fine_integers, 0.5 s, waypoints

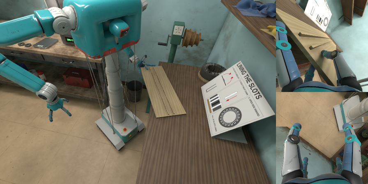R 102 -485 918, -25 2 -97, 87 45 -21, 126, tips 0 -73 123, 72 0 123, 0 72 123, -72 0 123. L 162 248 908, 99 -16 1, -1 1 100, 3, tips 0 5 122, 98 0 107, 0 -12 122, -80 0 120. Base. Camera 793 -501 1605, -49 51 -71, 69 72 3
10201,-48490,91819,-15282,-24827,1688,12610,0,-7259,12320,7242,0,12326,0,7243,12326,-7242,0,12326,16164,24756,90812,12662,10899,10888,341,0,528,12226,9786,0,10657,0,-1153,12211,-7961,0,12030,0,0,0

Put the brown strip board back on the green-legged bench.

10210,-48487,91817,-15282,-24825,1687,12610,0,-7253,12323,7235,0,12329,0,7235,12329,-7235,0,12329,16109,24744,90756,12679,10881,10861,6373,0,4513,12802,9792,0,10649,0,-3711,12780,-9800,0,10687,-2,1,2
